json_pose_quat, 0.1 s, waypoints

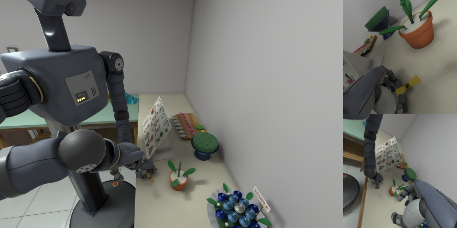R 440 -180 404, 0 1 -100, 0 100 1, 17, tips 15 24 124, 16 69 125, 6 43 74, -10 40 66, -21 39 60. L 349 85 -3, 0 0 -100, -55 -84 0, 7, tips 17 -30 106, 18 -61 108, 6 -43 74, -9 -40 66, -21 -39 60. Base. Camera 664 -408 802, -30 79 -53, 92 38 5
{"right": {"position": [0.440, -0.180, 0.404], "rotation": [0.001, 0.001, -1.000, -0.003], "gripper": 0.017, "thumb": [0.015, 0.024, 0.124], "index": [0.016, 0.069, 0.125], "middle": [0.006, 0.043, 0.074], "ring": [-0.010, 0.040, 0.066], "little": [-0.021, 0.039, 0.060]}, "left": {"position": [0.349, 0.085, -0.003], "rotation": [0.001, -0.958, 0.286, 0.001], "gripper": 0.007, "thumb": [0.017, -0.030, 0.106], "index": [0.018, -0.061, 0.108], "middle": [0.006, -0.043, 0.074], "ring": [-0.009, -0.040, 0.066], "little": [-0.021, -0.039, 0.060]}, "base": [0.000, 0.000, 0.000]}

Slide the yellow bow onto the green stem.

{"right": {"position": [0.440, -0.180, 0.403], "rotation": [0.002, -0.003, -1.000, -0.003], "gripper": 0.016, "thumb": [0.015, 0.025, 0.124], "index": [0.015, 0.069, 0.125], "middle": [0.006, 0.044, 0.074], "little": [-0.021, 0.039, 0.059]}, "left": {"rotation": [0.002, -0.958, 0.288, 0.001], "gripper": 0.000, "thumb": [0.018, -0.033, 0.105], "index": [0.019, -0.057, 0.106], "middle": [0.006, -0.043, 0.071], "ring": [-0.009, -0.040, 0.063], "little": [-0.021, -0.039, 0.057]}, "base": [0.000, 0.000, 0.001]}
